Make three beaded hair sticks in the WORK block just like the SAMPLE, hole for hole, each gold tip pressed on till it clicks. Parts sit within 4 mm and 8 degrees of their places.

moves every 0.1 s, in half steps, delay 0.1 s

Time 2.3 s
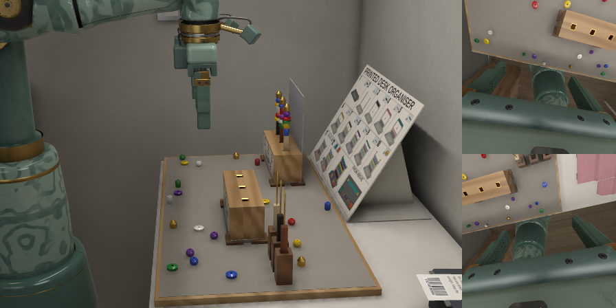C520 R485579508499600500508500400110e415526491 L477589593500600499508499400110e406527603

hold
R501498502
R509496514503496497500
R522490535506492494500e522496490
R536484557510488492500e539492483
R541480573512484492500e551486481
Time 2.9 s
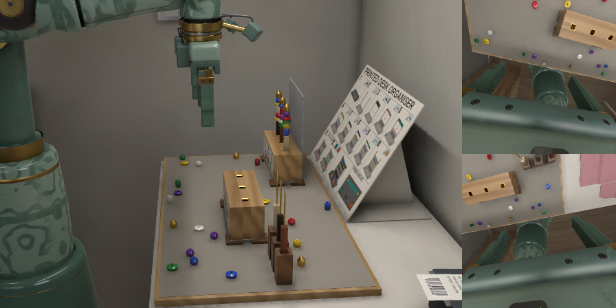C520 R487578511501600502511502401110e417526490 L477589593500600499508499400110e406527603

R543480583514480491500e559482476
R536482583513480494500e568476471
R527488573511480496500e573468467
R520498554508484499500e574460462
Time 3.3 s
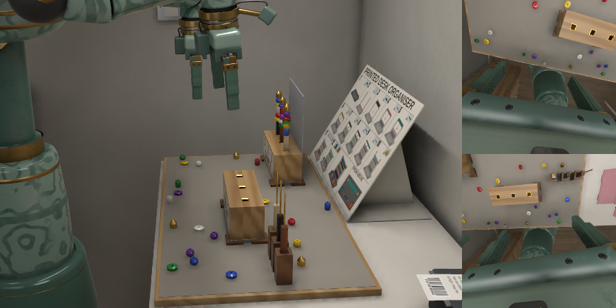C520 R495574528506599511524509403110e430522486 L478589593500600499508499400110e406527603

R517510526503490503500e577454459
R515518495498498507500e574450456
R520522466494504508500e567446456
R526524440492512509500e560444459
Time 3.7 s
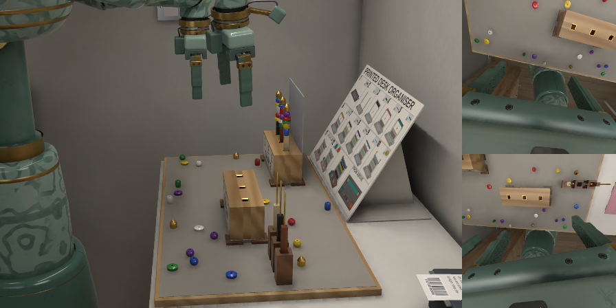C520 R499576534503599513531511406110e445513478 L477589593500600499508499400110e406527603

R531520424490518508500e552444459
R534514414489520504500e542448463
R535508416490520501500e533454468
R530502427492520501500e525462475
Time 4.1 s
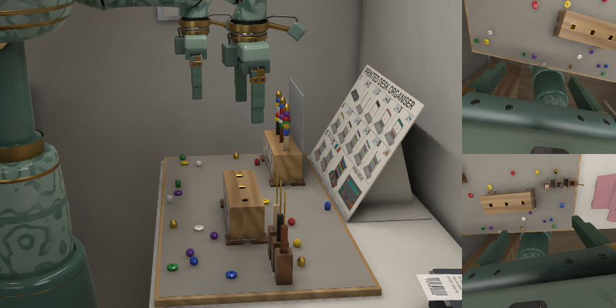C520 R506581519500600505520505402110e456502470 L478589593500600499508499400110e406527603

R523500444494516500500e517472482
R514498466e509484489
R506498485498504501500e503492495
hold
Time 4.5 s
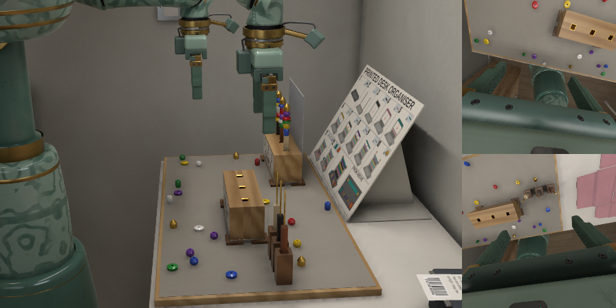C520 R512581507500600500509500400110e460496466 L478589593500600499508499400110e406527603

R498500501500500500500
hold
hold
L504498499499500498500
L516494499502500493500e506498513
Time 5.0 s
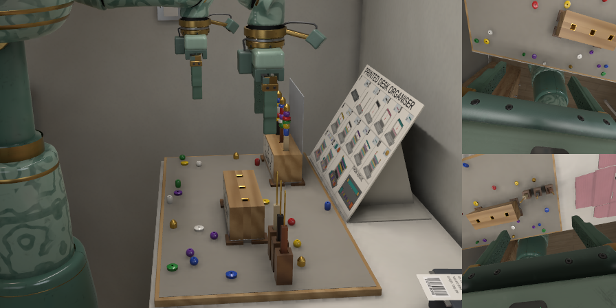C520 R512581506500600500508500400110e460495466 L478589593500600499508499400110e406527603

L537490496504502486500e516494528
L553486495504504480500e527492542
L564486495502504474500e533488554
L567488498501504472500e535480566
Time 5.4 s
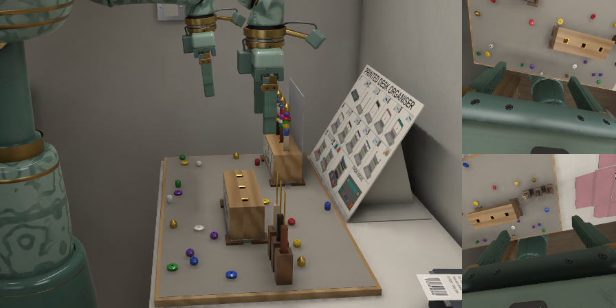C520 R512581507500600500508500400110e460495466 L486587592511599502506501400110e410526608

L563492506501506470500e538472576
L554498517501506472500e539466584
L541508533500504475500e536460589
L526516550499502479500e530452589
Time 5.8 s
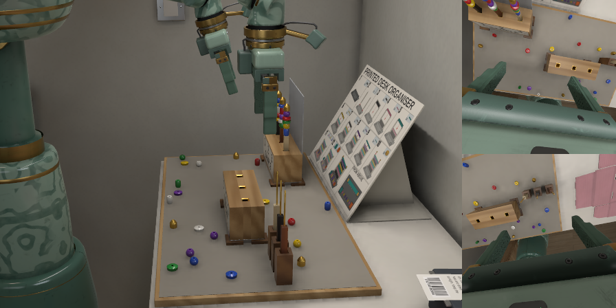C520 R512581507500600500508500400110e460495466 L499586594531595503503502400110e418520623

L513522570499500484500e524448585
L502522582498498488500e519448580
L493522591497496492500e512450572
L486518589499496496500e505454559
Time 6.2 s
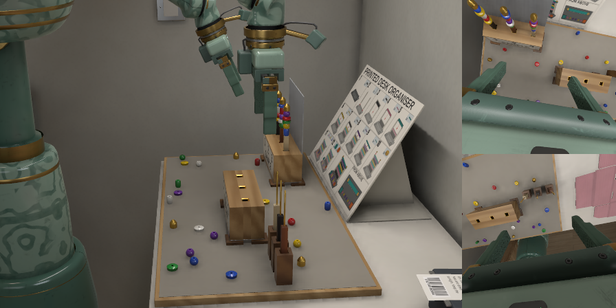C520 R512581507500600500508500400110e460495466 L501591609541591503504501400110e423510640

R500498500 L484514577499494498500e503460546
L486508560497494499500e501470534
L491504537e501482521
hold
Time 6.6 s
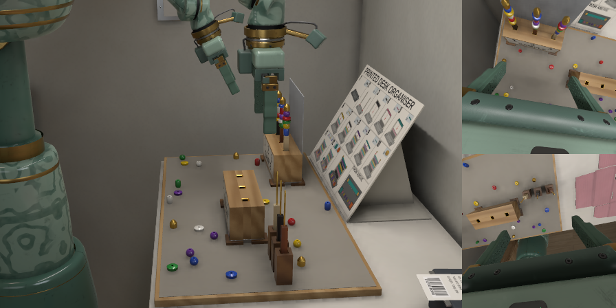C520 R512581507500600500508500400110e460495466 L498594624542591503508500400110e424502650

hold
hold
hold
hold
hold
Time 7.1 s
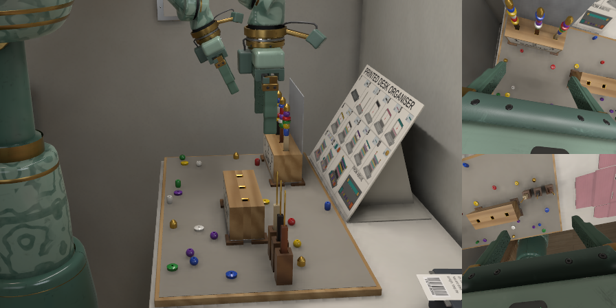C520 R512581507500600500508500400110e460495466 L498594625542591503508500400110e424501652

hold
L497498499
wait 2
Re501504496 Le499504504
L500498500
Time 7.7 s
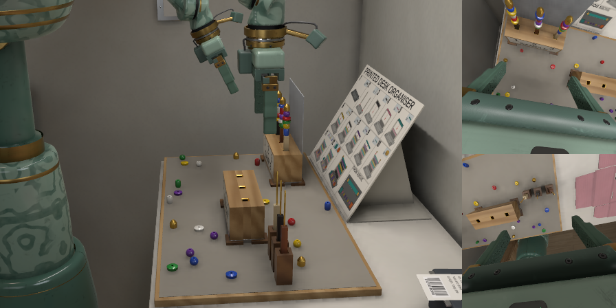C520 R512581507500600500508500400110e460495466 L498594625542591503508500400110e423501652

Re503508490 Le499508509
R500496500e502508489 Le497510510
Re502512489 Le497512510
Re502510489 Le498510511
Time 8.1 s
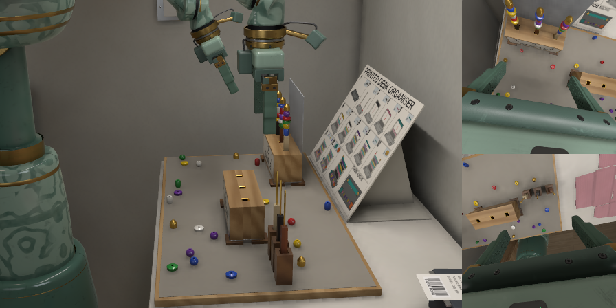C520 R512581507500600500508500400110e461497464 L498594624542591503508500400110e423503653

Re502512489 Le498512511
Re502514489 L500498500e498512511
Re502516489 Le498514513
Re504516486 Le498514513
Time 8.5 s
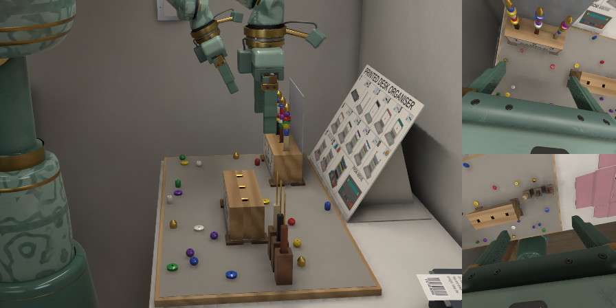C520 R512581507500600500508500400110e461500462 L498593625542591503508500400110e423505655

Re504516486 Le498516513
Re504518488 Le498518513
Re504520486 Le496520514
Re506520485 Le498520513
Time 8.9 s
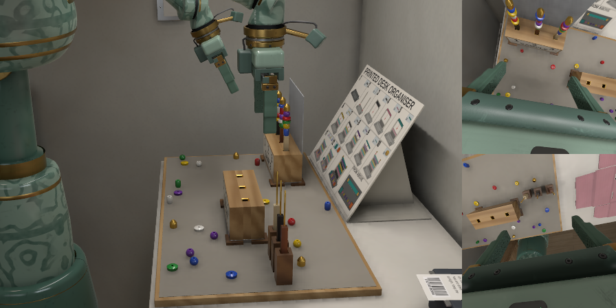C520 R512581507500600500508500400110e462503459 L498593625542591503508500400110e422508658

Re506520487 Le499520515
R497498499e506520487 Le498520513
Re506520487 Le498522513
Re506522487 Le498524513
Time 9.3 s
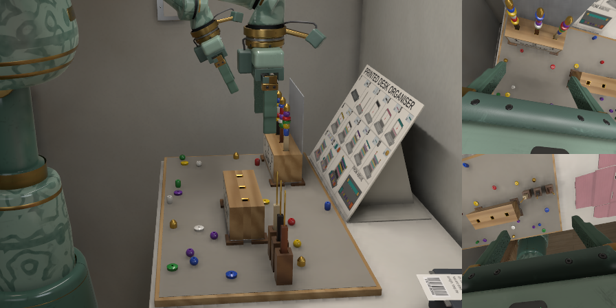C520 R512581507500600500508500400110e463507456 L498593625542591503508500400110e421513661

Re507524489 L498498501e498524513
Re507522489 Le498524513
Re508522491 Le500524513
Re508522491 Le500524513
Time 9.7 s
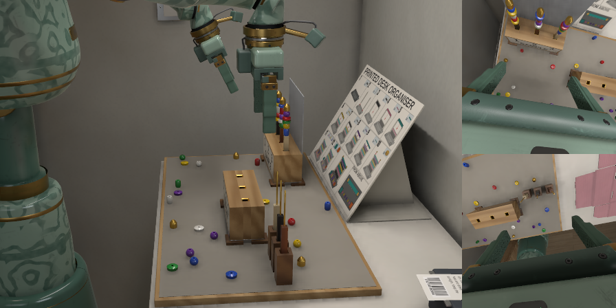C520 R512580507500600500508500400110e465512453 L498593625542591503508500400110e421518664

Re508522491 Le501524510
Re508520491 Le501524510
Re508520491 Le501526510
Re508522491 Le501526510
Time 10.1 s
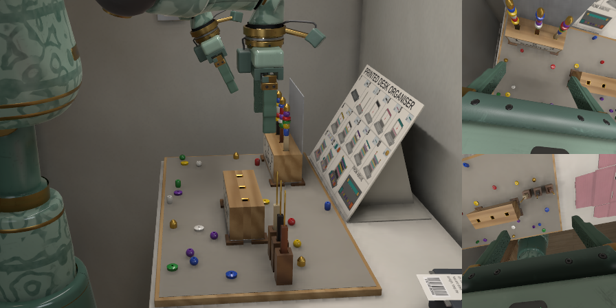C520 R512580507500600500508500400110e466517451 L498593625542591503508500400110e421523667

Re508522493 Le501526510
Re508522493 Le501526508
Re508520493 Le503526508
Re508520493 Le503526508
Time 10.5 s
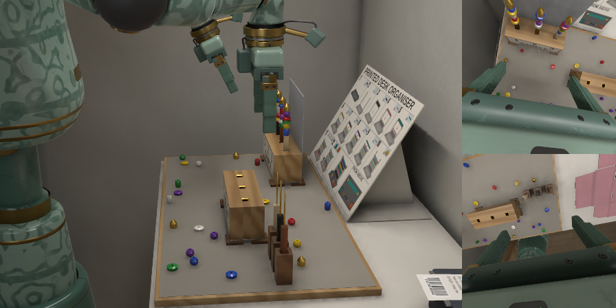C520 R512580507500600500508500400110e468521449 L498593625542591503508500400110e421528669

R497500499e508520493 Le503526508
Re509518495 Le503526508
Re509518495 Le504526507
Re509520497 Le504526507
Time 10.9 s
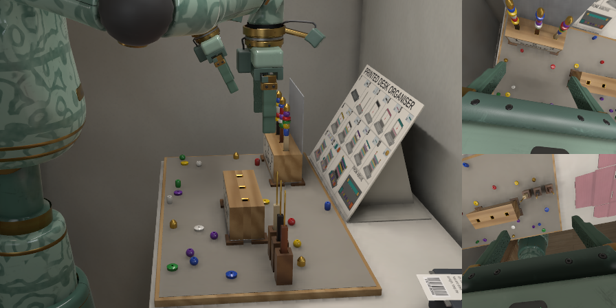C520 R512580507500600500508500400110e469525448 L498593625542591503508500400110e421534671

R500500500e509518497 Le504526507
Re509518497 Le504528507
Re509518497 L497500499e506528506
Re509518497 Le506528506
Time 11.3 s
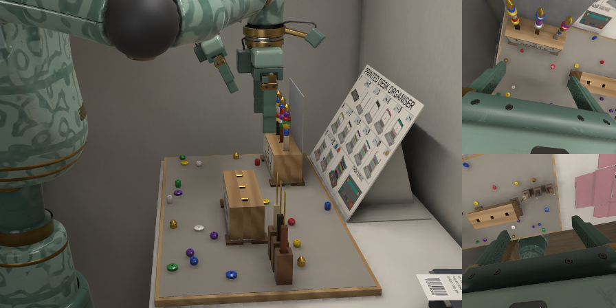C520 R512580507500600500508500400110e471529447 L498593625542591503508500400110e422539673

R497500499e509518497 Le506528506
Re508518497 Le508528506
Re508518499 Le508528504
Re508514499 Le508526504
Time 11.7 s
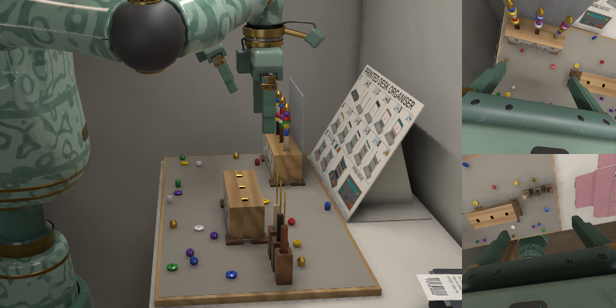C520 R512581507500600500508500400110e473533446 L498593625542591503508500400110e423545674

R500500500e508514499 Le508526504
Re508514499 Le508526504
Re508512499 L500500500e508522504
Re506512500 Le508520504
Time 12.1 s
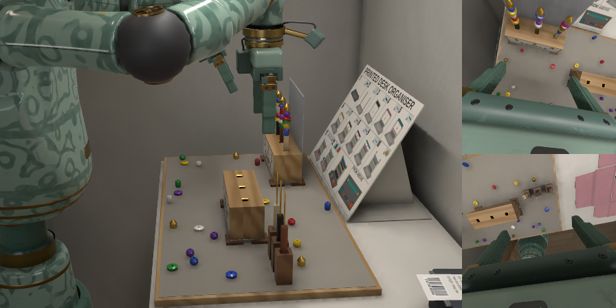C520 R512581507500600501508501400110e474536445 L498593625542591503508500400110e425551675

Re506512500 Le507518502
Re504510501 Le507516502
R497502499e504508501 Le507516502
Re504508501 Le507516502
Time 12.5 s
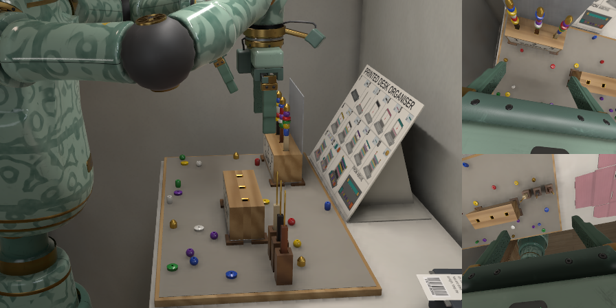C520 R512580507500600501508501400110e475539445 L498593625542591503508500400110e426555676

Re504508501 L500502500e507514502
R500500500 Le503510503
Re503506501 Le504510501
Re503504501 Le504508501
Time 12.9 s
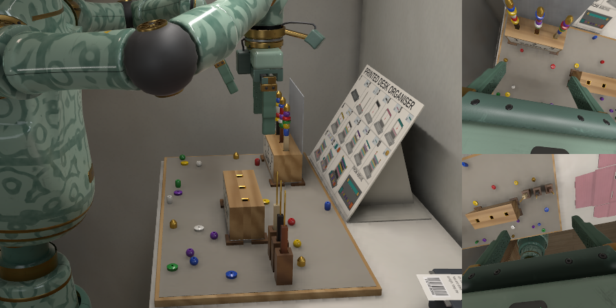C520 R512581507500600501508501400110e476540445 L498594625542591503508500400110e427558676

hold
hold
Re503502501 Le502506499
hold
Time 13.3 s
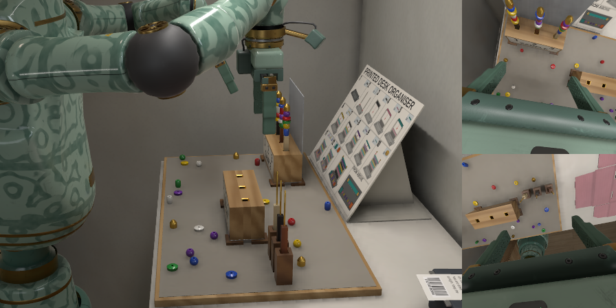C520 R512581507500600500508500400110e476541445 L498593625542591503508500400110e428558676

hold
hold
hold
R498502501
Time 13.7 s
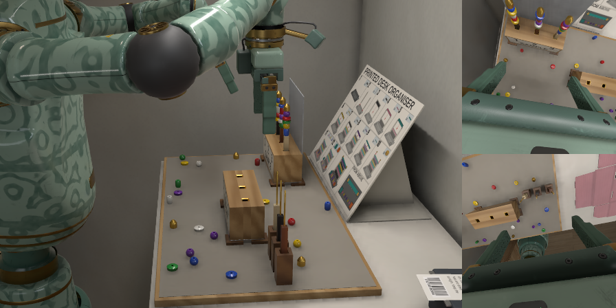C520 R512581507500600501508501400110e477541445 L498593625542591503508500400110e428559676

R500512500498500501500e497484499 L500512500e503508501
R500528500e494474496 L500528500e503524503
R502540499e494484496 L500540500e505538503
R500540500e496496495 L500540500e506540504
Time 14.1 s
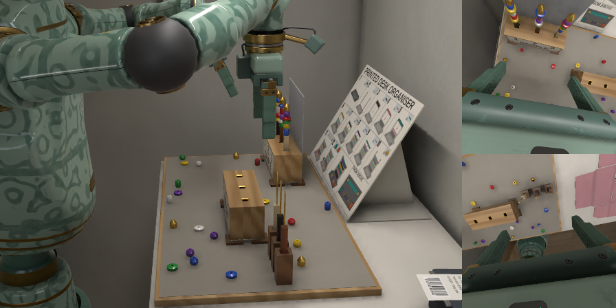C520 R512584507500600500508500400110e476538445 L498597625542591503508500400110e428562676

R497530499e497498497 L497532499e505532503
Re495488497 Le504518501
hold
hold
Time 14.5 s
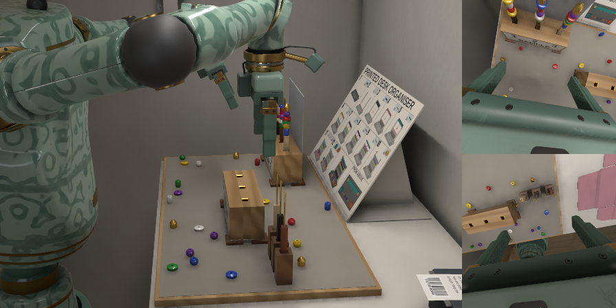C520 R512590507500600500508500400110e475537444 L498603625542591503508500400110e429568677

hold
R500502500
R500502500500500500460 L498502501500500500460
R504510501500500494460 L489512506501504502460
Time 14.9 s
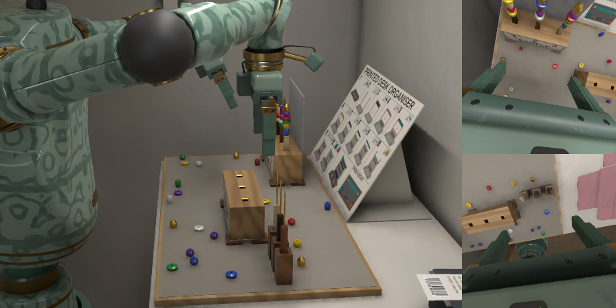C520 R512590507500600500508500400110e475536444 L498603625542591503508500400110e429568677

R513522502502500487460 L479524511503512508460
R524538502503500478460 L467542520504520513460
R534550501503500472468 L456558525506526517468
R532548502503498472500 L449566530506530519500
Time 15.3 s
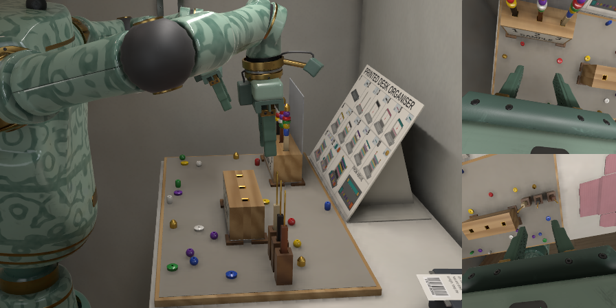C520 R515595507509600501508500400031e476540443 L494608627537593502500502400038e425569679

R523536501501498478500 L447568531505532520500
R513520500502500487500 L448568532505530520500
L446568533506530519500
L446566533506532519500
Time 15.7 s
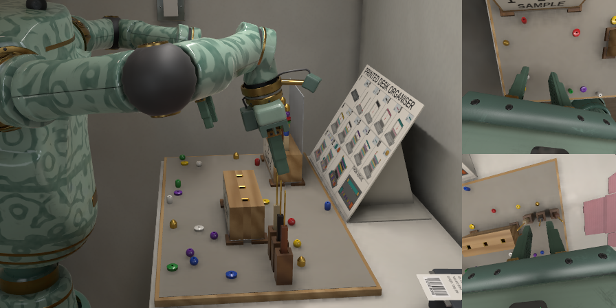C520 R520603507524597502509500400027e476546441 L483622633524597498477504403036e414568681

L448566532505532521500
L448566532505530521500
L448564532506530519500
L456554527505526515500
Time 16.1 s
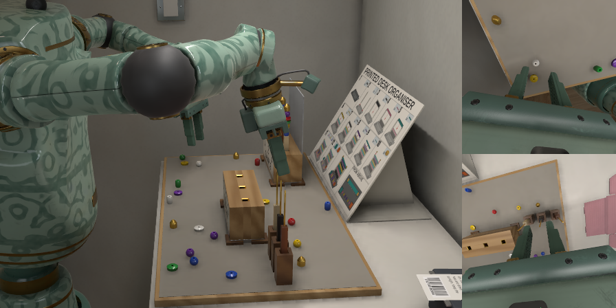C520 R520603507525597502508500400027e476546440 L472636640509600498455502410036e408567682

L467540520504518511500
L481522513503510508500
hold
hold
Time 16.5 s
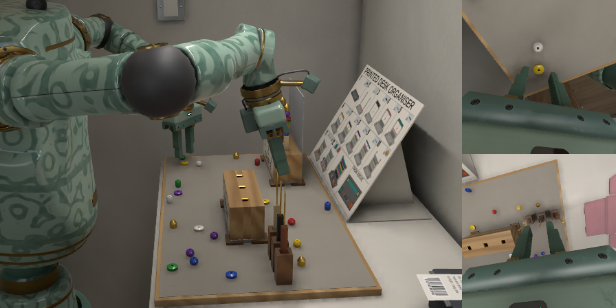C520 R520603507524597502508500400027e476546440 L465645645501600500443500418036e406567682

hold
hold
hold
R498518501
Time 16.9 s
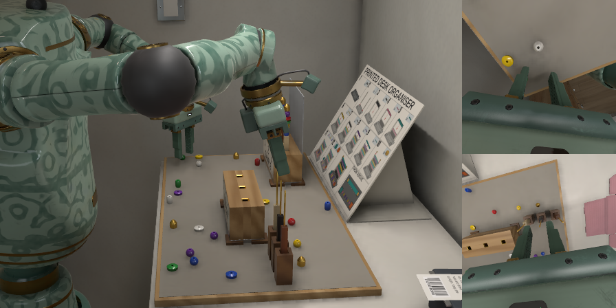C520 R520603507524597502508500400027e476546440 L465645645500600500443500418036e407567682

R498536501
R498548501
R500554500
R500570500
